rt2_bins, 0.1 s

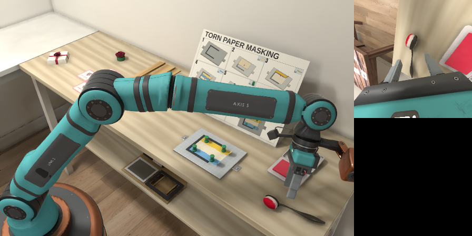R 637 -688 65, -40 -14 -91, 71 58 -40, 60. Camera 37 -980 808, 47 62 -63, 78 -63 -4

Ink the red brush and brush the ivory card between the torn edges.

0 129 126 129 124 127 115 115
